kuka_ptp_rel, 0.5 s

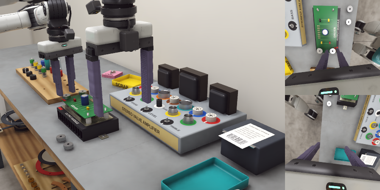R joints 125 30 -118 77 -59 90 -76, 524 -202 1017, 0 0 -100, 91 42 0, 108. L joints 90 48 -77 121 97 -101 -162, 373 181 919, 0 0 -100, -83 -56 0, 34. Torso joints 290. Camera 467 -850 1288, 14 92 -36, 99 -16 -3

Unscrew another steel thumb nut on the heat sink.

R: PTP_REL {A1 -0.01, A2 -0.06, A3 0.01, A4 -0.08, A5 0.01, A6 0.03, A7 -0.02}
L: PTP_REL {A1 -1.38, A2 0.24, A3 -0.72, A4 0.32, A5 -1.59, A6 1.01, A7 -0.57}
L: GRIP(0.1)
